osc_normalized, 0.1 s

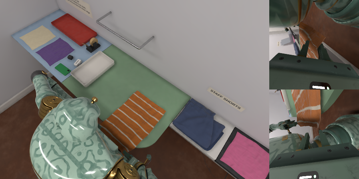R 179 -133 24, 11 85 -51, 12 -52 -84, 34. L 190 132 28, 9 -86 -51, 16 52 -84, 34. Base. Camera 88 -285 1129, 39 33 -86, 64 -76 -1

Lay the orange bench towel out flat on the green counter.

[0.003, -0.038, 0.018, 0.017, -0.002, -0.002, 0.38, -0.002, 0.037, 0.017, -0.024, -0.009, 0.000, 0.38, 0.000, 0.000, 0.000]
